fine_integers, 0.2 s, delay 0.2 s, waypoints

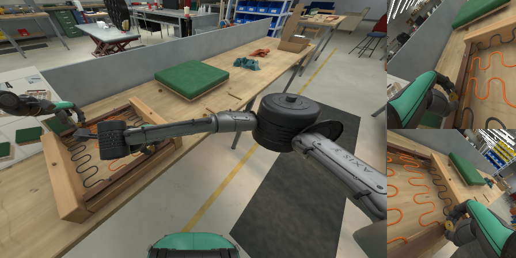R 419 150 83, 4 -1 -100, 99 -14 4, 18, tips 14 29 124, 24 63 125, 6 60 125, -10 43 56, -22 42 51. L 545 491 82, 2 0 -100, -100 7 -2, 19, tips 16 -29 124, 24 -61 125, 6 -63 125, -10 -43 56, -22 -42 51. Base. Head 0 38. Camera 153 1 467, 68 0 -73, 0 -100 0
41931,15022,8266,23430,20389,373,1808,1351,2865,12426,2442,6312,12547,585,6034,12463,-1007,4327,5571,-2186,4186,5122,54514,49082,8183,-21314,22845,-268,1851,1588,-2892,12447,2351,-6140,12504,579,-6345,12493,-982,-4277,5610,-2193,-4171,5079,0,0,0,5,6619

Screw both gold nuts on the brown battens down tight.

41912,14981,8286,16349,26605,321,2631,1287,2421,12337,2453,6804,12549,584,6676,12478,-1039,4272,5563,-2122,4104,5188,54502,49016,8158,-26829,15978,-48,2593,1699,-2483,12465,2338,-6633,12515,582,-6885,12515,-1005,-4216,5600,-2080,-3997,5247,5,3,-2,-4,6619
